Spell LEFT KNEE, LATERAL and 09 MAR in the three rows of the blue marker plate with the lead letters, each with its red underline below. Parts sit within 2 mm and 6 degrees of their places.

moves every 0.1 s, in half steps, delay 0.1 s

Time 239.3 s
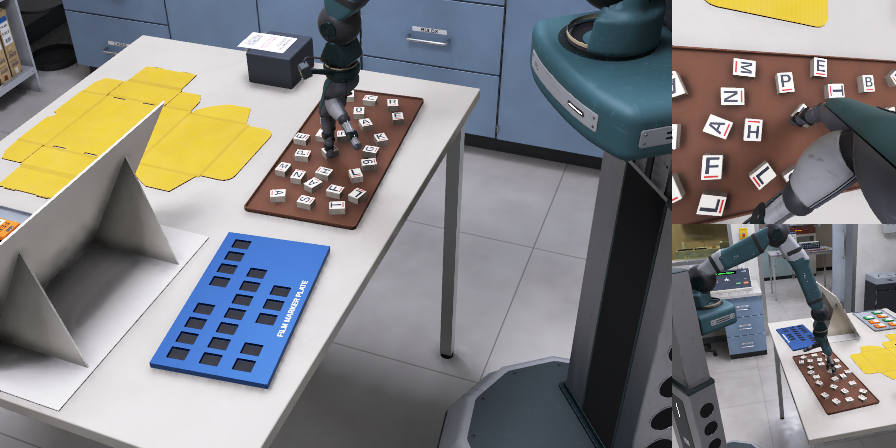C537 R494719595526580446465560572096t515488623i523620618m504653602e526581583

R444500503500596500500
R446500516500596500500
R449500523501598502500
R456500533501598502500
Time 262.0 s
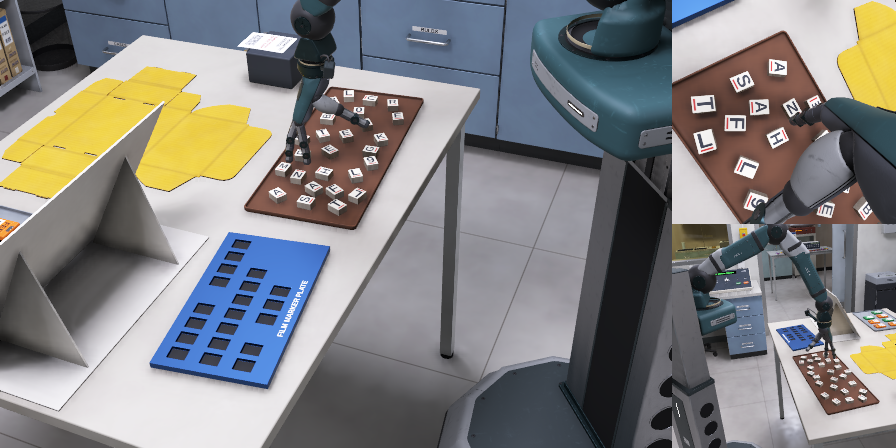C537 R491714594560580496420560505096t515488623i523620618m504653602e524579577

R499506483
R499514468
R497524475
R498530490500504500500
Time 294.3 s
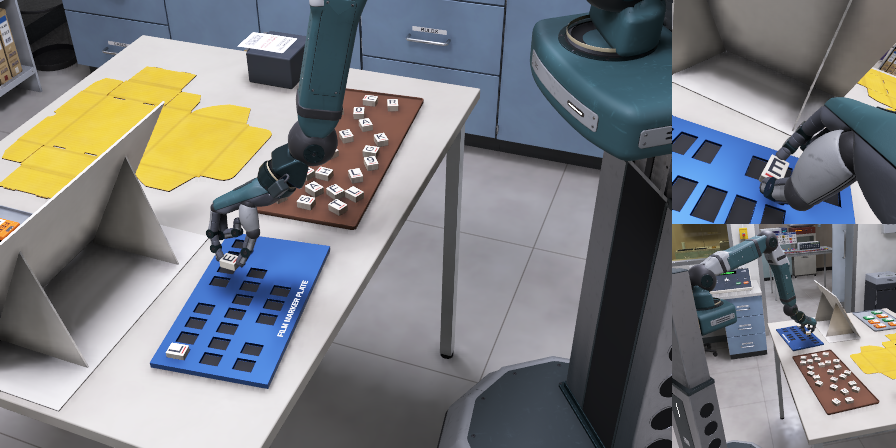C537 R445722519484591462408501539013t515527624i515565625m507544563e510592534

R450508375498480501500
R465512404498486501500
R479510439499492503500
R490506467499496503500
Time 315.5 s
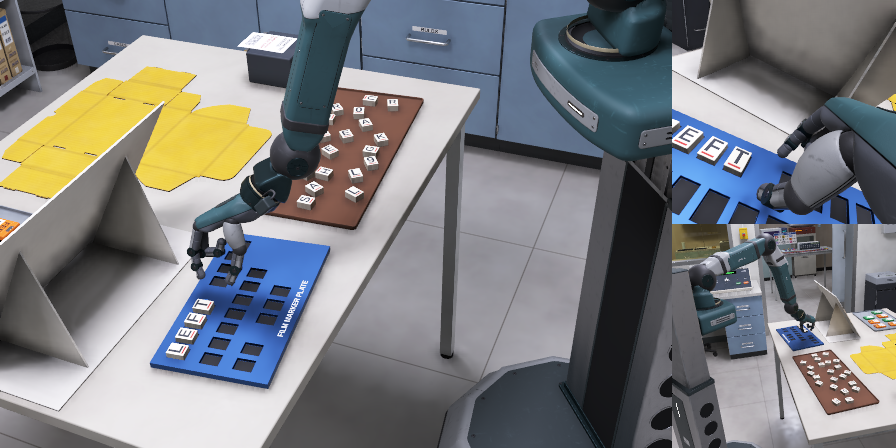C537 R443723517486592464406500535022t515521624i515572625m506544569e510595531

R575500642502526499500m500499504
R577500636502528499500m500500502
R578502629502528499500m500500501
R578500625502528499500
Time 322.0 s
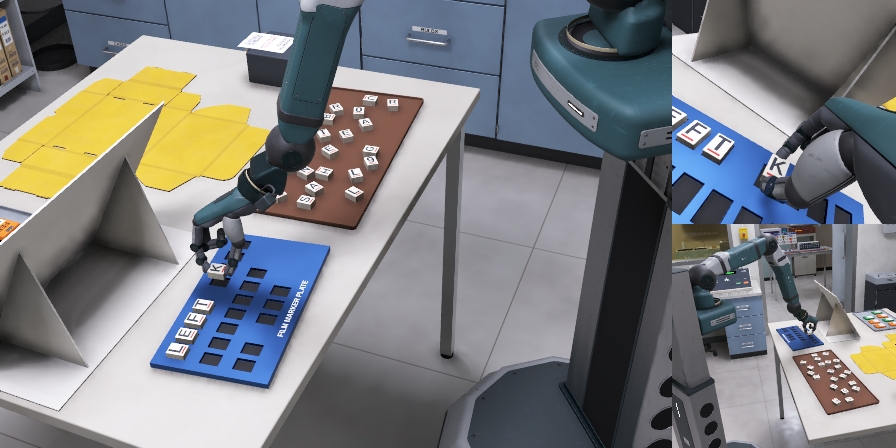C537 R442725519492595471404500527012t515529624i515566625m507545563e510595533

R502510499
R501516497
R501514497
R502508499
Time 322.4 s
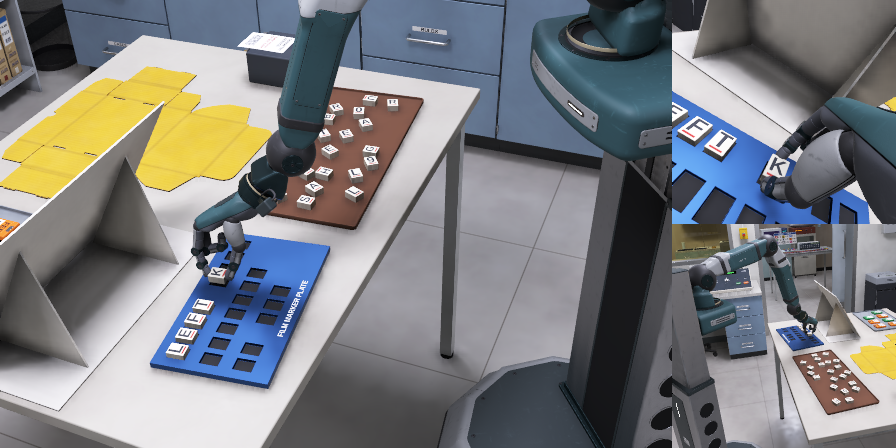C537 R442726519492595471404500527012t515529624i515566625m507545563e509596533

R502506499
R500508500
hold
hold
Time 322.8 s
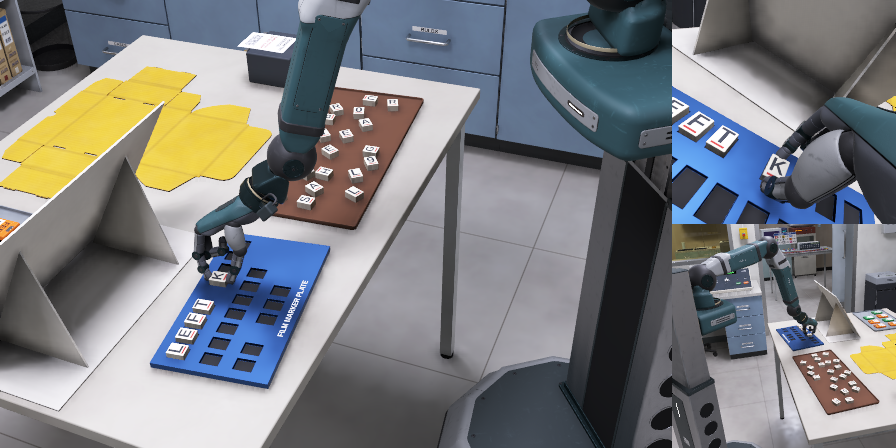C537 R442728519492595471404500527012t515529624i515566625m507545563e509598533

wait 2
Rt501507499i501494499
Rt499500500i500499500
Rt500498500i500502500
Rt500495500i500504500
Rt500495500i500504500
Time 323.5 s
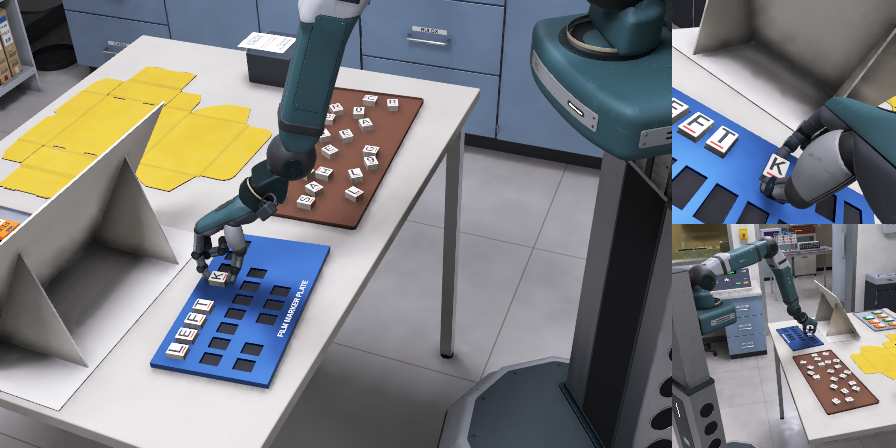C537 R442728519492595471404500527014t515528624i515569625m507545563e509598533

hold
Rt500496500i500500499
Ri500499500
Rt499497500i500499500
Rt499497500
R500492500
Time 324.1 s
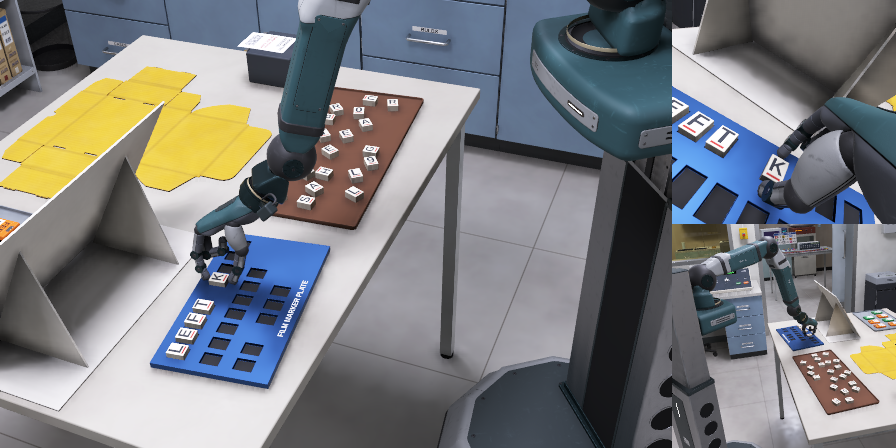C537 R442728519492595471404500527019t515523624i515571625m507545563e509598533

R500476500
R505470515500504500500m500499503
R516480541500508500500i500501500m500499507
R526490572500514500500m500498507
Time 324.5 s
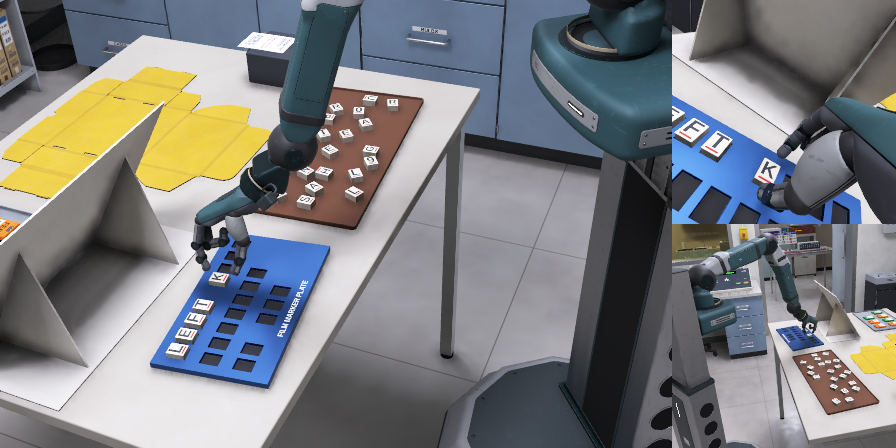C537 R443724521491595471404500529021t515521624i515571625m507544565e510594534

R537496602500518500500m500500506
R547496619500522500500m500500505
R552498626502524499500
R552500626502526499500
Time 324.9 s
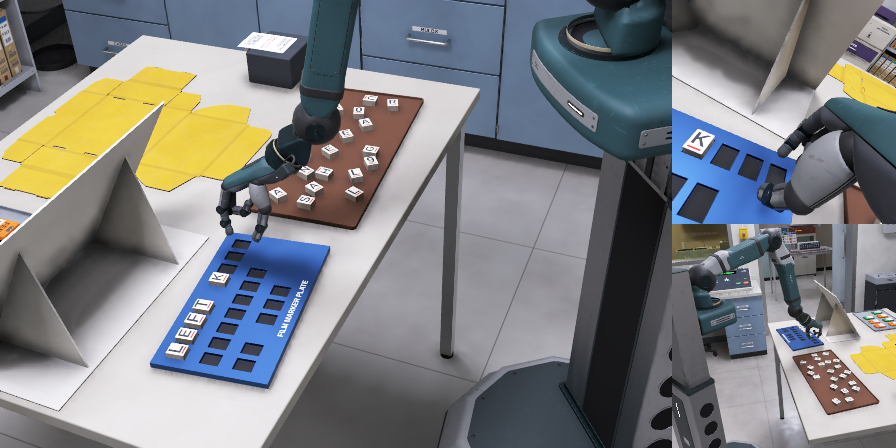C537 R452723543487595473410500543021t515521624i515572625m507543573e511590545

R552502624502526499500
R553500621502526499500
R553500617502526499500
R550502611502524499500
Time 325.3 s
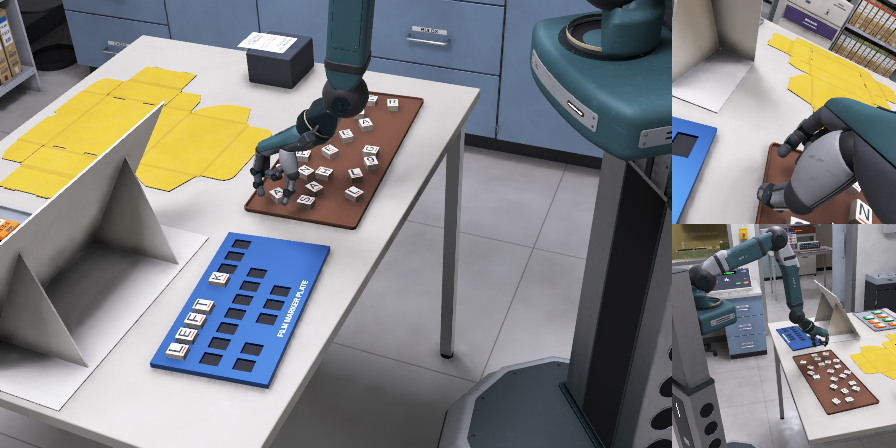C537 R463723569482595476419500559021t515521624i515572625m507543574e514587561

R548502606502524499500
R542506593502522499500
R533510573502516499500
R523512551502512499500
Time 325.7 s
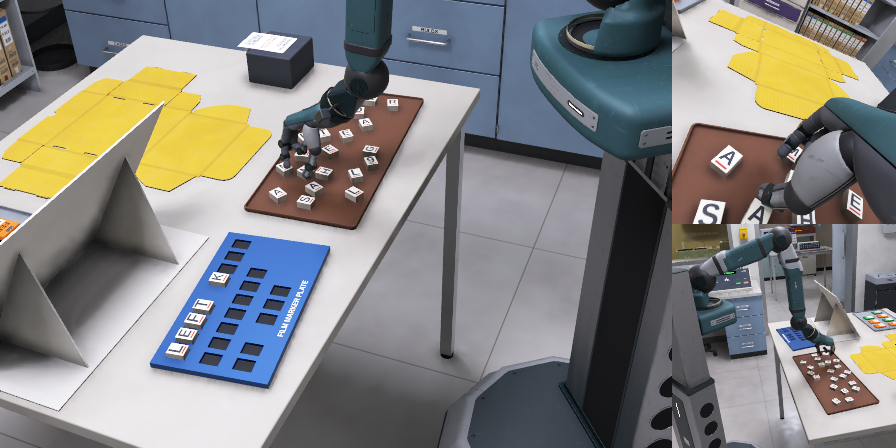C537 R471724588479596479429500571021t515521624i515572625m507543574e518587574

R514508531
R507504516500504500500
hold
hold
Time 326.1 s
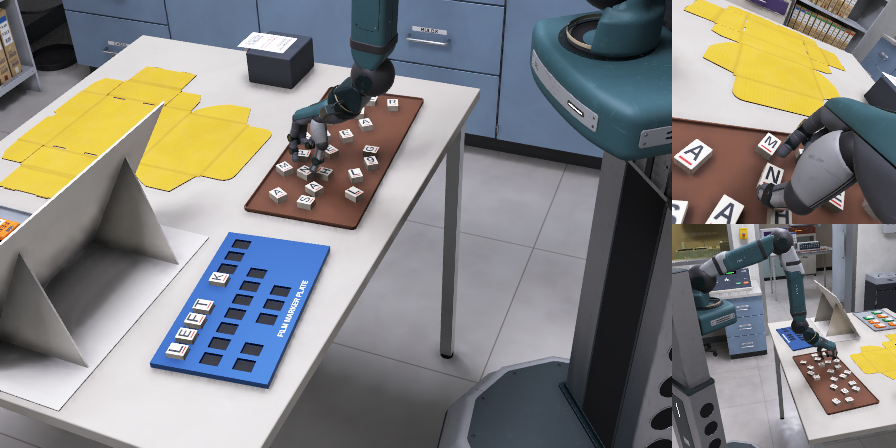C537 R475725595478596481434500575021t515521624i515572625m507543574e520589579

hold
R500516500t501510500i500495500
R500530500
R500524500t500504500i500495500
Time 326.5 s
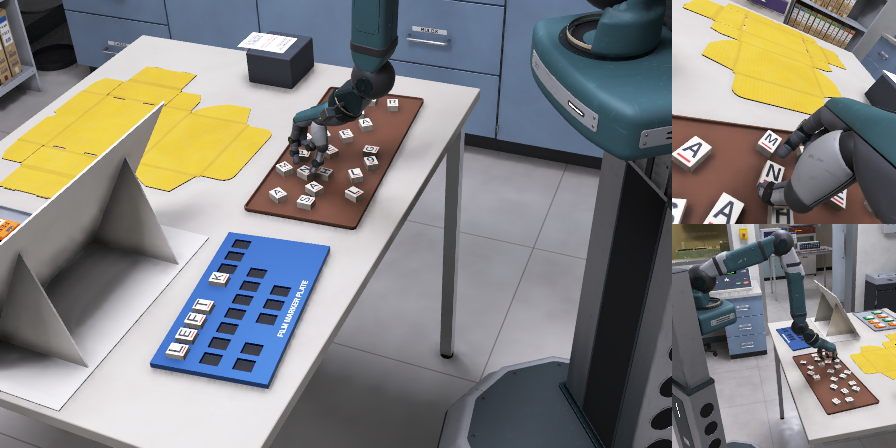C537 R475727595478596481434500575019t515523624i515571625m507543574e520590580

Rt500499500i500499500
Rt500503499i501494499
Rt501510498i501490498m500500497
Rt501513497i501488497
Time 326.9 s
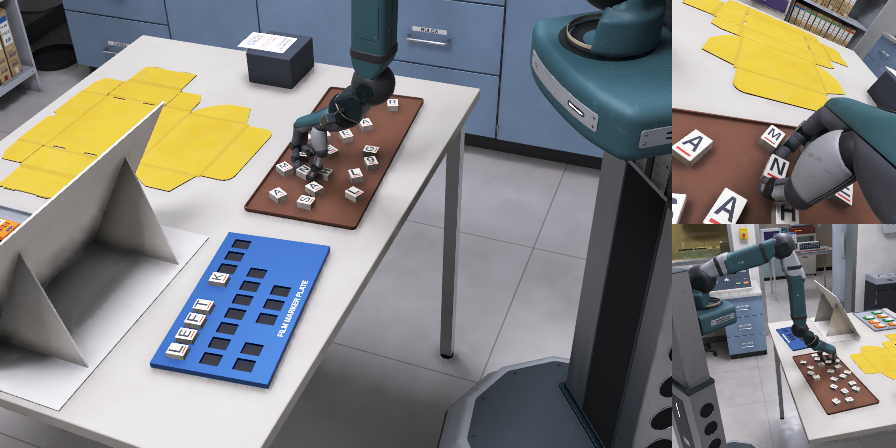C537 R475730595478596481434500575013t515527624i516567625m507543574e519593580

R500496500m500500497
R500476500t501513497i502487497m500500497
R498456496m500500497
R492464482500496500500m500500497
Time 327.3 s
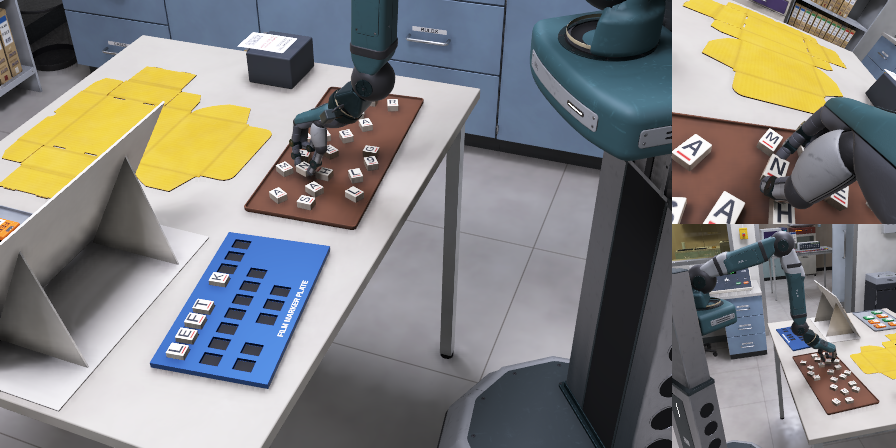C537 R475726595478596481434500575011t516529624i515566625m507543569e520591580

R483482462500490500500m500500497
R470492439500486500500
R462496421498482501500t501513496m500500497
R456498408498480501500
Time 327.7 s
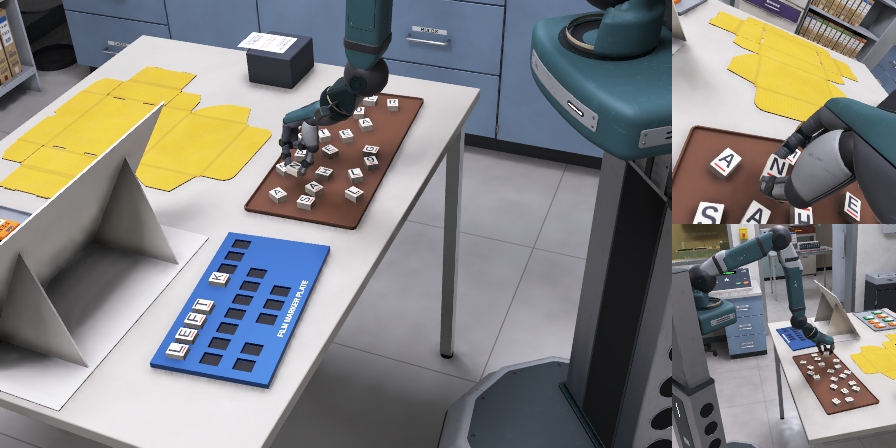C537 R470722585479596479428500569011t515529624i516566626m507543566e519586574

R453500401498478501500
R450500395498478501500i501487496m500501499
R450500393496478502500
R449498392496478502500
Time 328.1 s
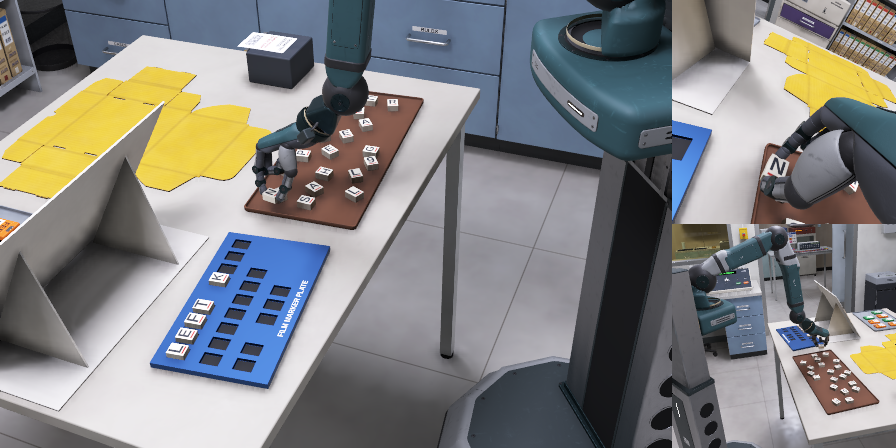C537 R460722564483595475418500557011t516529624i515566626m507544564e514587561

R450498389496478502500m500501499
R452500388496480502500
R456504393498480501500
R464508411498484501500
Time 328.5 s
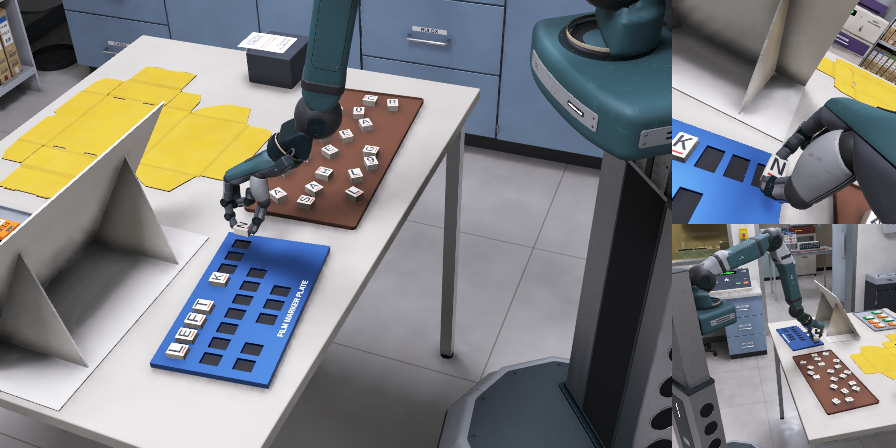C537 R449722541486595471410500543012t516529624i515566625m507545563e511589547

R472510429498488501500
R484510455498492501500
R493506475
R497502488
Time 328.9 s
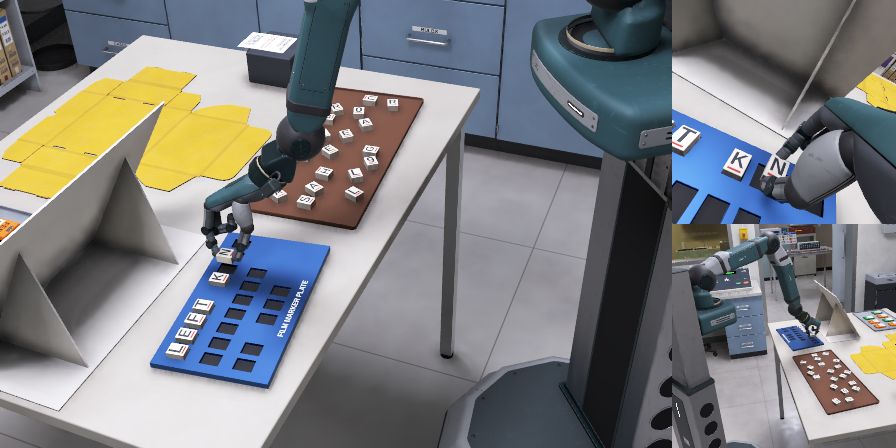C537 R445724529489595469407501536012t516529624i515566625m507545563e510593539

hold
hold
hold
R501510497506492499500
R500518496510486498500
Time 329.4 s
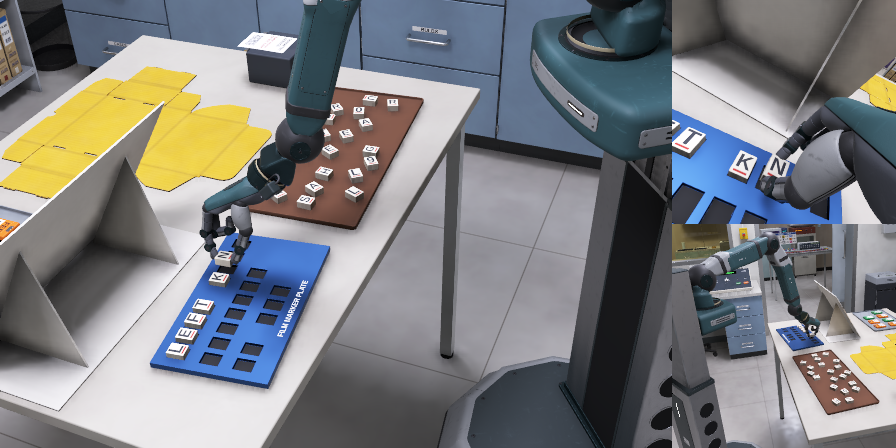C537 R444725527489594469407500536012t516529624i515566625m507545563e510594538

R501516497508490499500
R500506500
R500504500
R500506500
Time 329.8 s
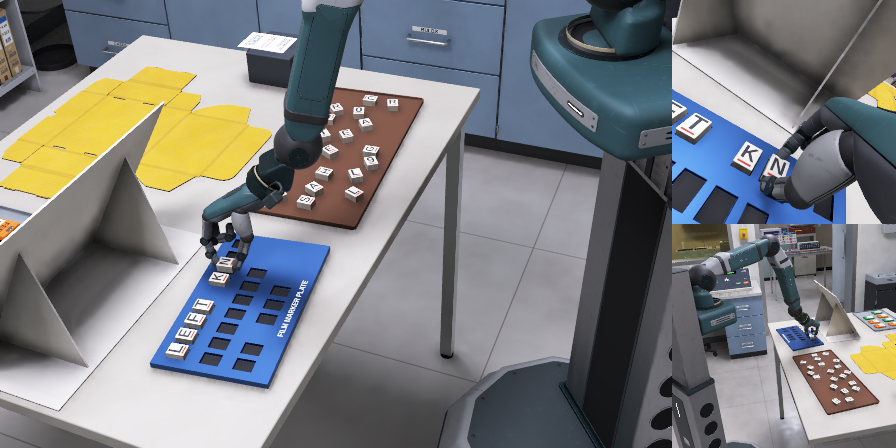C537 R444728526491596473404500529012t516529624i515566625m507545563e509596537

R500506500
hold
hold
Rt500506499i501494499
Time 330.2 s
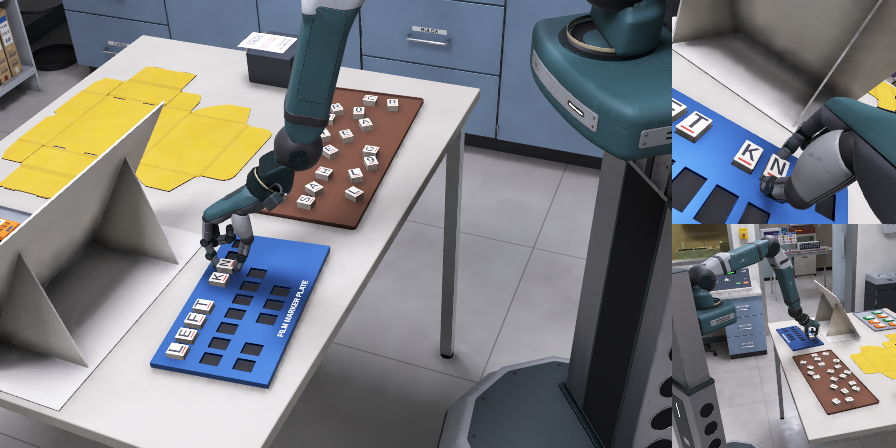C537 R444728526491596473404500529012t516529624i515566625m507545563e509597537

Rt499500500i500499500
Rt500498500i500502500
Rt500496500i500504500
Rt500495500i500504500
hold
Ri500503500
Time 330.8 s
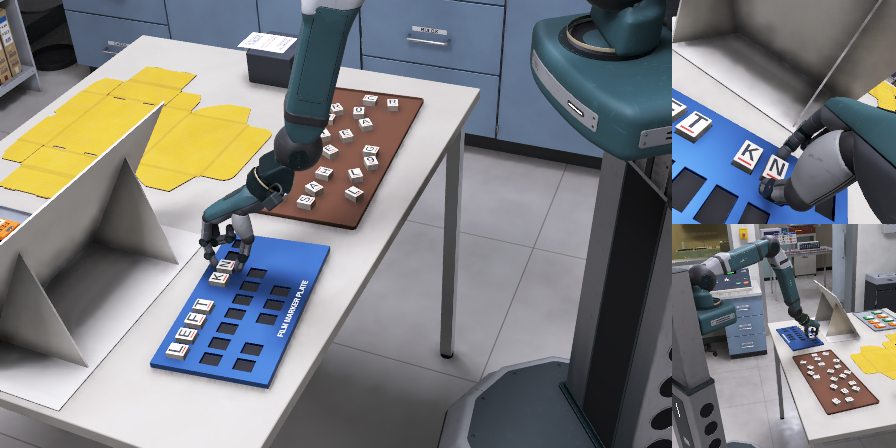C537 R444728527491596473404500529017t516525624i515570626m507545563e509597537

Rt500497500
hold
hold
R500492500
R500474500
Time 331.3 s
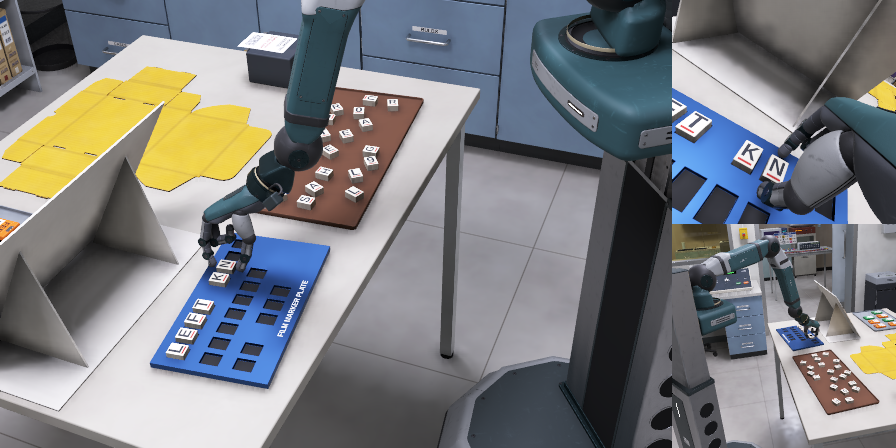C537 R444728527491596473404500529022t516522624i515573626m507545563e509597537

R506470513500502500500i500499500m500499504
R512480536500508500500m500498507
R523492564498514501500m500498507
R530494592498520501500m499500506
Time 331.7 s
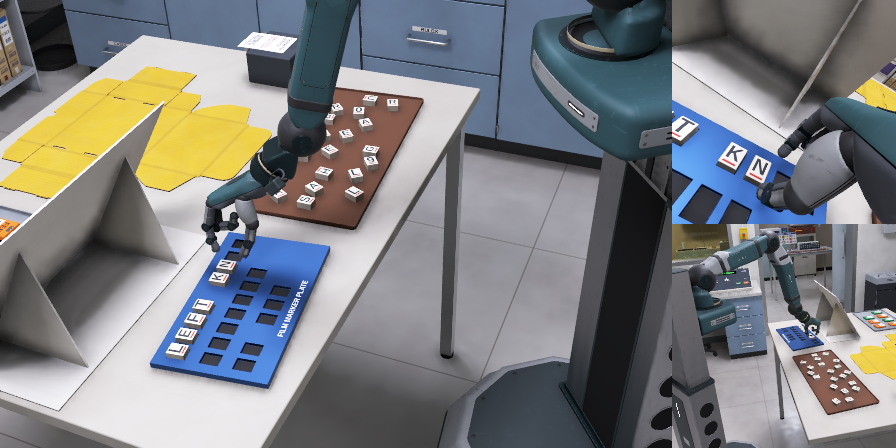C537 R446723532490596473406499533021t515521624i515572625m507543568e510592539

R538496608498524501500m499501505
R541498615498526501500m500500502
R539500616498526501500m500500502
R539502616500526500500
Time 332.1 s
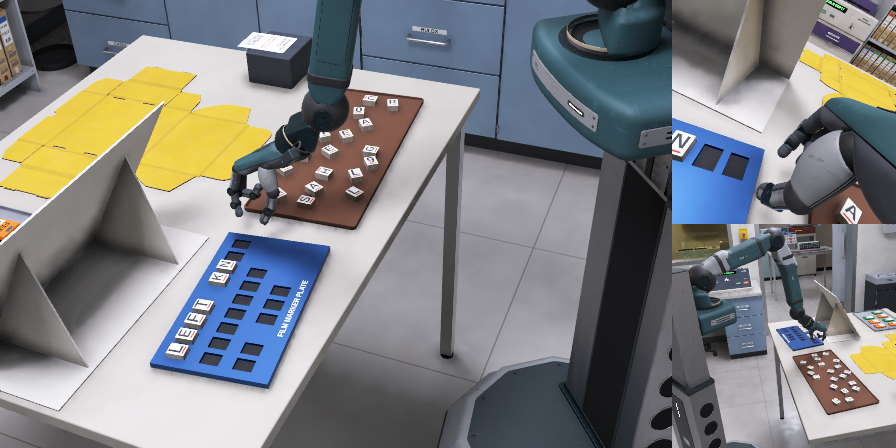C537 R454723555484595474413499550021t515521624i515572626m506543573e512589552

R539502614500526500500
R536500613498528501500
R534500614498528501500
R534500614500526500500
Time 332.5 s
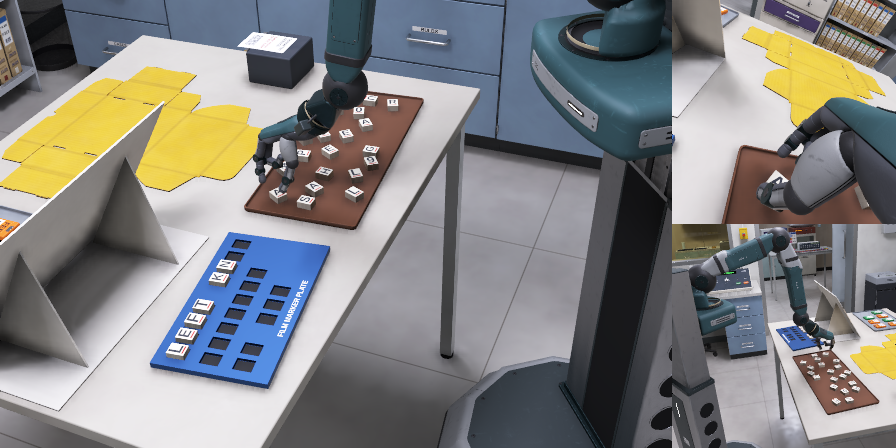C537 R461723576480595476424500565021t515521624i515572626m506543574e515588566

R532500615500526500500
R530500616498526501500
R533502617501526502500
R532502615501524502500
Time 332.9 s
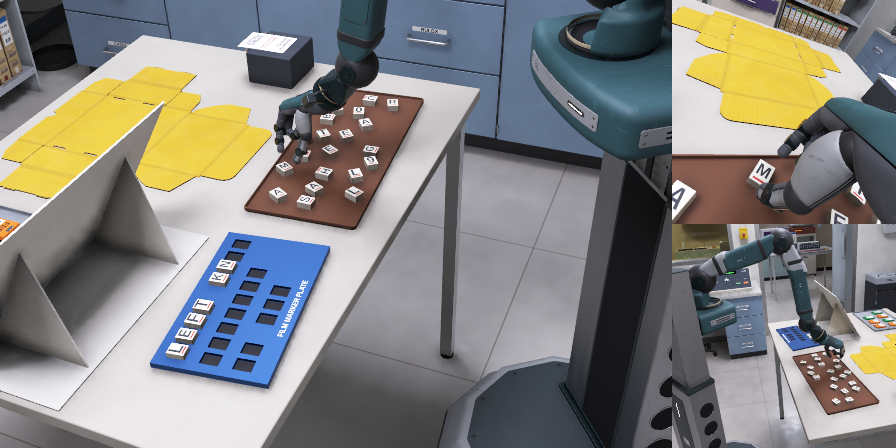C537 R468723603474595480440500580021t515521624i515572626m506543574e521589580

R526504602500522500500
R520510583500518500500
R516512559501512502500
R511508534500506500500
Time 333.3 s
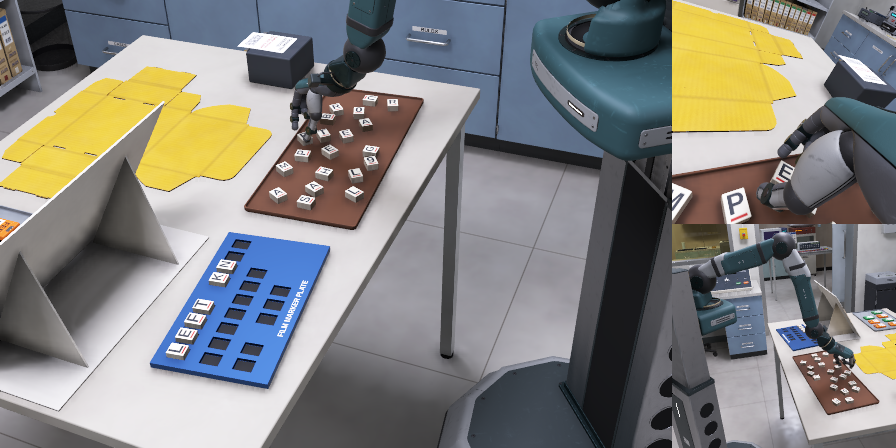C537 R473725623471594484452500588021t515521624i515572626m506543574e526592591

R506504519500504500500
hold
hold
hold
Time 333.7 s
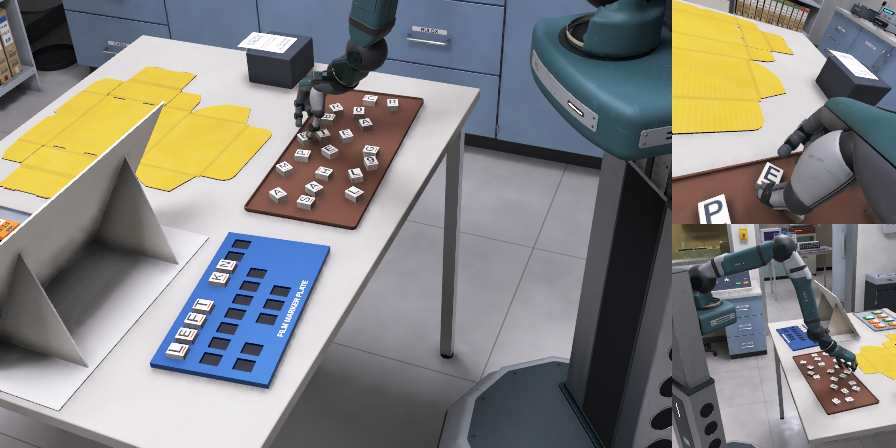C537 R474725626470594484455500589021t515521624i515572626m506543574e527593593

R502516499t499505500i500494500
R501528497502498499500t499510500
R499522498t500504500i500494500
R500508500500500500500t500503500i500495500
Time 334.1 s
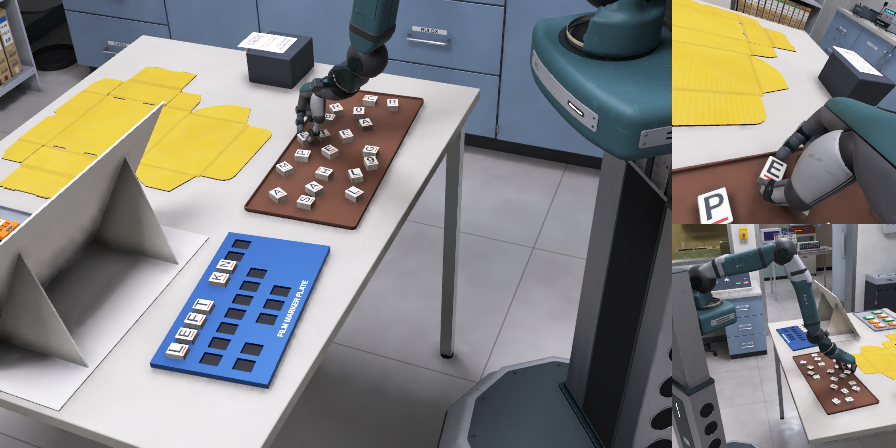C537 R474729626470594485454500589015t515526624i515568626m506543574e527596594

Ri501495499
R500496500t500507498i501491497m500501498
R500476500t501513497i502487496m500500497
R498456496m500500497
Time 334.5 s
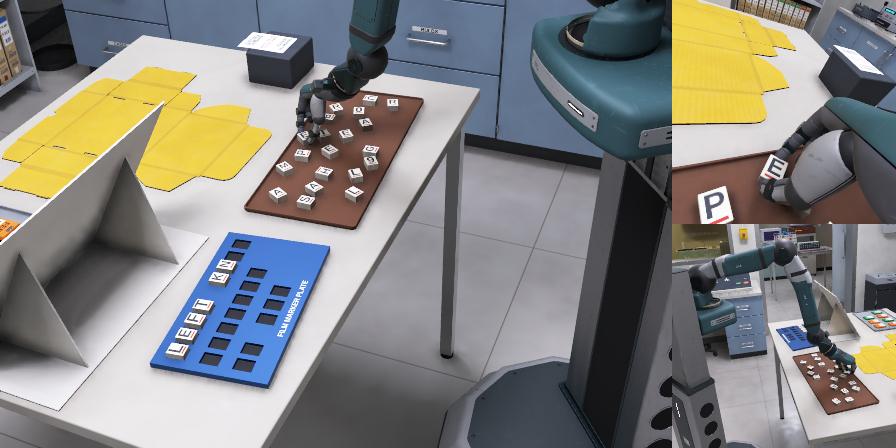C537 R474729626470594485454500589013t515526624i515565625m506544573e527597594

R497464473500494500500t502514497m500500497
R490482445501488497500m500500497
R484494415501480497500m500500497
R477496392503474497500
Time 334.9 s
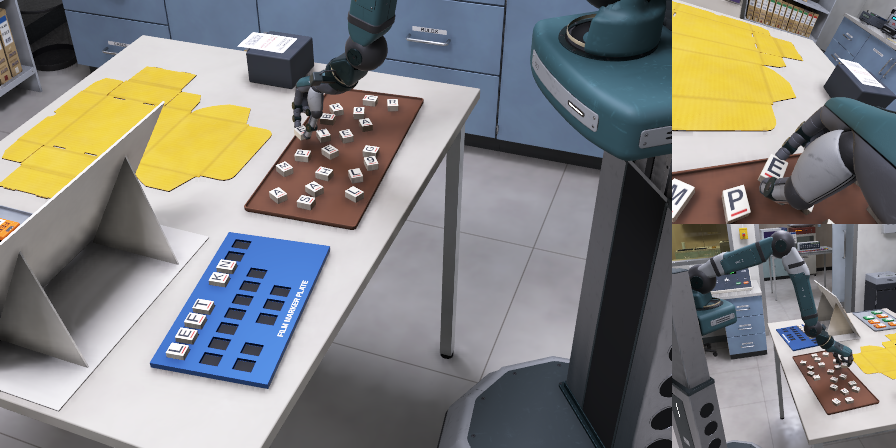C537 R473722618472595483448500586012t515527624i515565625m506544569e527590590

R474496380503472497500m500500497
R473498376503470497500
R468500376503468497500m500500497
R464500378503468497500
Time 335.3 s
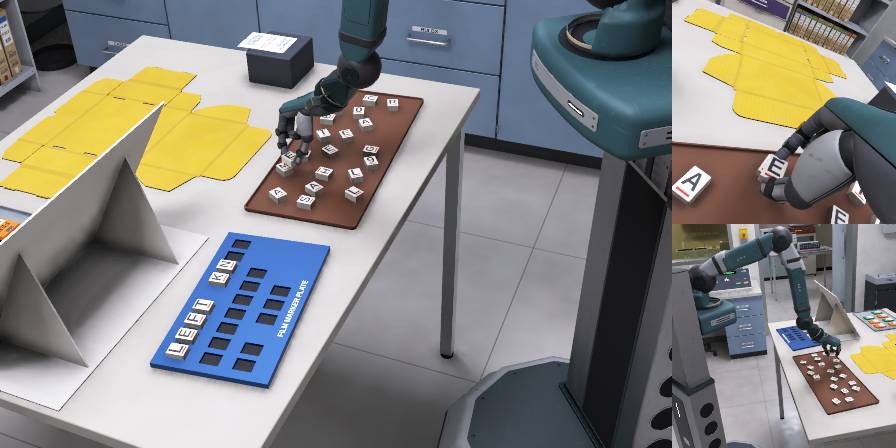C537 R468722593479596480431499572012t515527624i515565625m506544566e520587578

R463500379501470497500
R459500380502470499500m500501498
R456500379504468498500
R454500380503468497500
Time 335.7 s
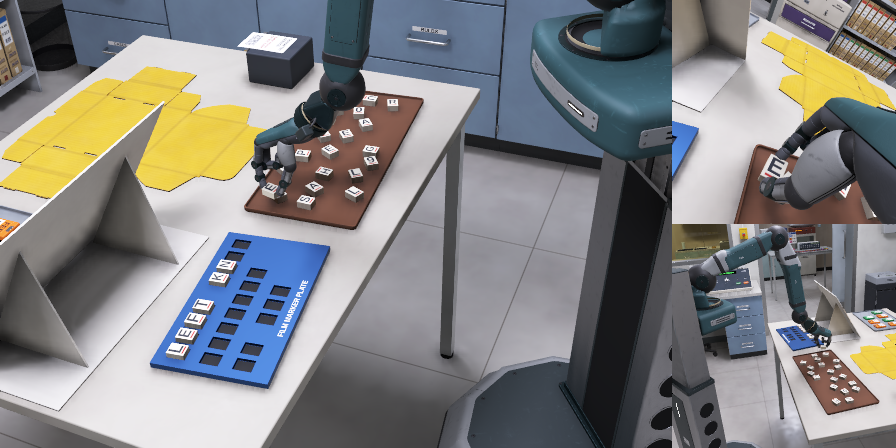C537 R460722568485597479416499554012t515527624i515565625m506544563e515587563

R452500384504470498500
R453502387502472499500
R461506404502476499500
R471510425502482499500
